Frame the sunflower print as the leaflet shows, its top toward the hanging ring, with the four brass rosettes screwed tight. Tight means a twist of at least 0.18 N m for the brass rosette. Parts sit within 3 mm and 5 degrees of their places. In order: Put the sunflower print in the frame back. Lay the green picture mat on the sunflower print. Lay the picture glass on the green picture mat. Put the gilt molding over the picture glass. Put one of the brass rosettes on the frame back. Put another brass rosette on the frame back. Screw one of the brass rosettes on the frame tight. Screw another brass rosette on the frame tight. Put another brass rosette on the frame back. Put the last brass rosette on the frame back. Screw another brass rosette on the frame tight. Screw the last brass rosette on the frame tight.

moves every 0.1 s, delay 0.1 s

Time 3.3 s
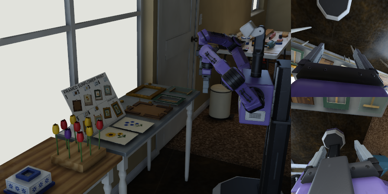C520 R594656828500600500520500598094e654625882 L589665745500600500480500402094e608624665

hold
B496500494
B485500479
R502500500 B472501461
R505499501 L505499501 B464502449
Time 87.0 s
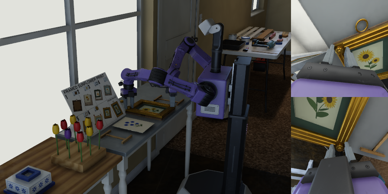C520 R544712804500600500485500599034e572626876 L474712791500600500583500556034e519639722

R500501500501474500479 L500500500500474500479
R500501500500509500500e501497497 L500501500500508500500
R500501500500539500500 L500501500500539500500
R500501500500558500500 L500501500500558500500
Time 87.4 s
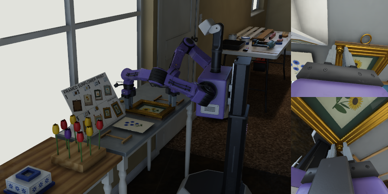C520 R544712804500600500456500590024e572626876 L474712791500600500561500579024e519639722

R500501500500563500500 L500501500500564500500
R500501500500564500500e503494495 L500501500500564500500
R500501500500564500500 L500502500500564500500
R500501500500564500500 L500502500500564500500
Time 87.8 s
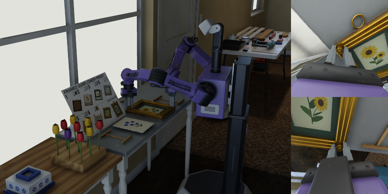C520 R544712804500600500533500594024e573624875 L474712791500600500599500511024e519640722

R500501500500564500500 L500502500500564500500
R500501500500564500500e504492493 L500502500500564500500
R500501500500564500500 L500502500500564500500
R500501500500564500500 L500502500500564500500
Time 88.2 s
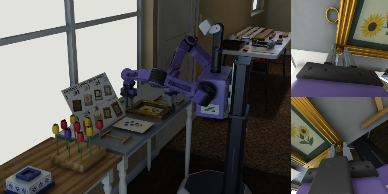C520 R544712804500600500587500550024e574622874 L474712791500600500583500444024e518640722

R500501500500564500500 L500502500500564500500
R500501500500564500500e505490490 L501502500500564500500
R500501500500561500500 L501502500500561500500
R500501500501547500500 L501501499500547500500
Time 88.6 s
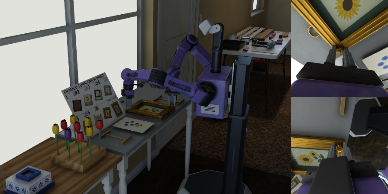C520 R544712804500600500596500471024e576619872 L474712791500600500516500401024e518640722

R500501500501526500510 L501501499500526500510
R500501500500492500500 L501501499500492500500
R500500499500461500500 L500501500500461500500
R500500500500442500500e495508507 L500500501500442500500
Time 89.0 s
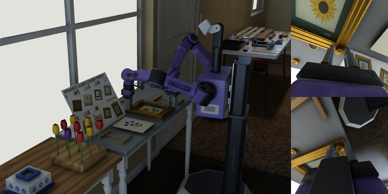C520 R544712804500600500578500438034e577617870 L474712790500600500478500402034e518640721

R500500500500437500500 L500500501500437500500
R500500500500436500500 L500500500500436500500
R500500500500436500500 L500500500500436500500
R500500500500436500500e497507505 L500500500500436500500
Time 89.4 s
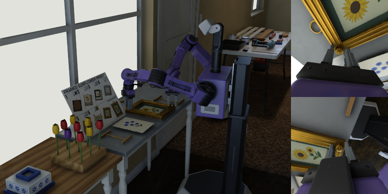C520 R544712804500600500600500509034e575621873 L474712791500600500551500414034e518640721

R500501500500436500500 L500500500500436500500
R500500500500436500500 L500500500500436500500e501498501
R500500500500436500500 L500500500500436500500
R500501500500436500500 L500501500500436500500
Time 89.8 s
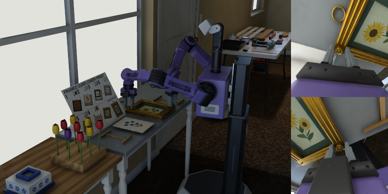C520 R544712804500600500562500579034e574623875 L474712790500600500598500479034e518640722

R500501500500436499500e497505502 L500501500500436500500
R500501500500436500500 L500501500500436500500
R500500500500439500500 L500500500500439500500
R501500500500453500500 L500500500500453500500
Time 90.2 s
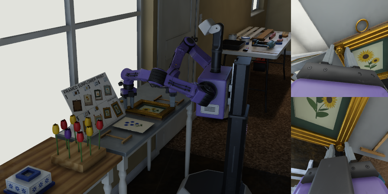C520 R544712804500600500485500599034e572625876 L474712791500600500582500557034e519640722

R500501500501474500478 L500500500499474500478
R500501500501509500500 L500501500499509500500
R500501500500539500500e502495497 L501501500500539500500
R500501500500558500500 L500501500500558500500
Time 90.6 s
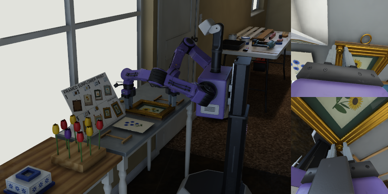C520 R544712804500600500450500587024e572627877 L474712791501600499556500583024e519640722

R500501500500563500500 L500501500500563500500
R500501500500564500500 L500502500500564500500
R500501500500564500500e503494495 L500502500501564500500
R500502500500564500500 L500502500501564500500
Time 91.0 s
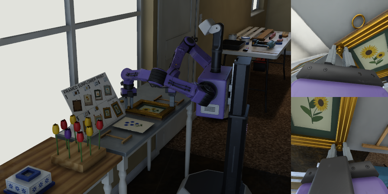C520 R544712804500600500533500594024e573624875 L474712791500600499599500512024e518640722

R500502500500564500500 L500502500500564500500
R500502500500564500500 L500502500500564500500
R500502500500564500500e504492493 L500502500500564500500
R500502500500564500500 L500502500500564499500
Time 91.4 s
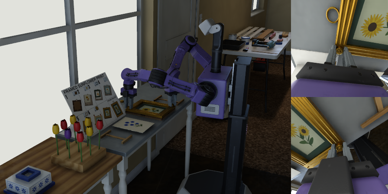C520 R544712804500600500591500541024e574622874 L474712791500600500577500436024e518640722

R500502500501564500500 L500502500500565499500
R500502500501564500500 L500502500500565500500
R500501500500561500500e506490490 L500502500500561500500
R500501500500547500500 L500502500500547500500
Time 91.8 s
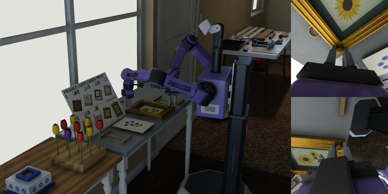C520 R544712804500600500596500471024e576619872 L474712791500600500515500401024e518641721

R500501500500530500500 L500502500500530500500
R500501500500514500500 L500502500500514500500
hold
hold
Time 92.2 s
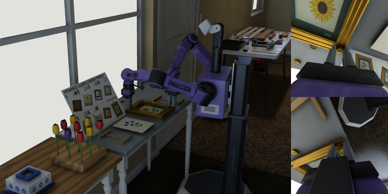C520 R544712804500600500573500432024e577617870 L474712791500600500470500405024e518641721

hold
R500501500500478500510 L500501500500477500510
R500501500500455500500 L500501500500455500500
R500501500500439500500 L500501500500439500500
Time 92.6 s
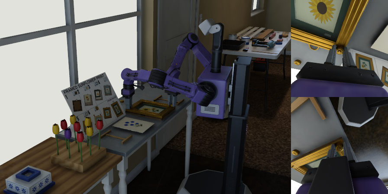C520 R544712804500600500577500436034e577617870 L474712791500600500475500403034e518641721

R500500500500436500500e495508506 L501500500500436500500
R500500500500436500500 L501500500500436500500e502496501
R500500499500436500500 L500500500500436500500
R500500500500436500500 L500500500500436500500
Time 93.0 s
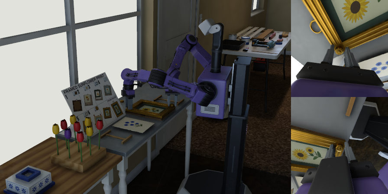C520 R544712804500600500600500509034e575621873 L474712791500600500552500414034e518640721

R500500500500436500500 L500500500500436500500
R500500500500436500500e497505504 L500500500500436500500
R500501500500436500500 L500500500500436500500
R500501500500436500500 L500501500500436500500
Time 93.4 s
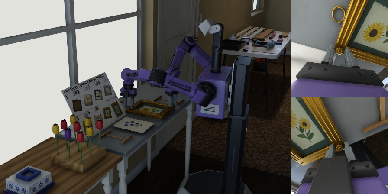C520 R544712804500600500553500585034e573624875 L474712791500600500599500489034e519639722

R500501500500436500500 L500501500500436500500
R500501500500436500500 L500501500499436500500
R500501500500439500500e498503501 L500500500499439500500
R500501500500454500500 L500500500500453501500
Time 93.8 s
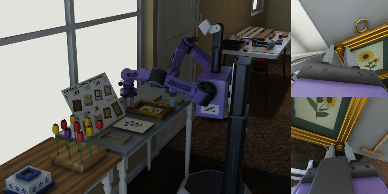C520 R544712804500600500485500599034e572626877 L474712791501600500583500556034e519640722

R500500500500474500479 L500500500500474501479
R500500500501509500500 L500501499500509500500
R500501500501539500500 L500501500500539500500
R500501500500558500500 L500501500500558500500
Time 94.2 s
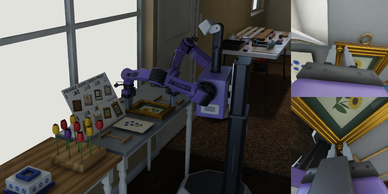C520 R544712804500600500456500590024e572626877 L474712791500600500562500579024e519639722

R500501500500563500500e503494496 L500501500500563500500
R500501500500564500500 L500501500500564500500
R500501500500564500500 L500501500500564500500
R500501500500564500500 L500501500500564500500
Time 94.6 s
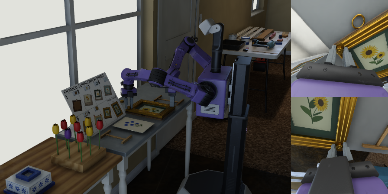C520 R544712804500600500533500594024e573624875 L474712791500600500599500511024e518640722

R500501500500564500500e503493494 L500502500500564500500
R500501500500564500500 L500502500500564500500
R500501500500564500500 L500501500500564500500
R500501500500564500500 L500501500500564500500
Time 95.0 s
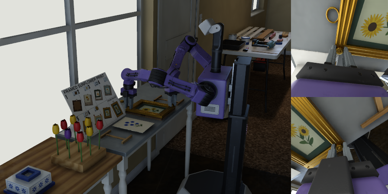C520 R544712804500600500587500550024e574622874 L474712791500600500583500444024e518640722

R500501500500564500500e505491492 L500501500500564500500
R500501500500564500500 L500501500500564500500
R500501500500561500500 L500501500500561500500
R500501500500547500500 L500501500500547500500
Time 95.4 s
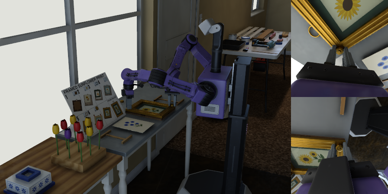C520 R544712804500600500592500462024e576619871 L474712791500600500506500400024e518640721

R500501500500526500510 L500501500500526500510
R500501500500492500500 L500501500500492500500
R500501500500461500500e498504502 L500501500500461500500
R500500500500442500500 L500500500500442500500
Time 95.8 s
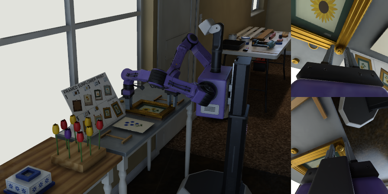C520 R544712804500600500582500443034e576619871 L474712791500600500485500401034e518641721

R500500500500437500500 L500500500500437500500
R500500500500436500500 L500499500500436500500
R500500500500436500500 L500500500500436500500
R500500500500436500500e496506504 L501500500500436500500
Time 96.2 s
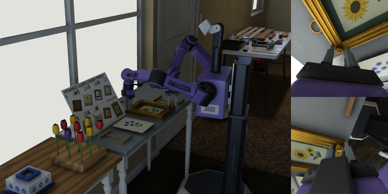C520 R544712804500600500600500509034e575621873 L474712790500600500552500414034e518641721

R500500500500436500500 L501500500500436500500
R500500499500436500500 L500500500500436500500e501497502
R500501500500436500500 L500501500500436500500
R500501500500436500500 L500501500500436500500
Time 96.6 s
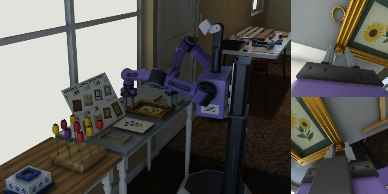C520 R544712803500600500553500585034e573624876 L474712790500600500599500489034e519640722

R500501500500436500500 L500501500500436500500
R500500500500436500500e498503501 L500500500500436500500
R500500500501439500500 L500500500500439500500
R500501500501453500500 L501501500500453500500
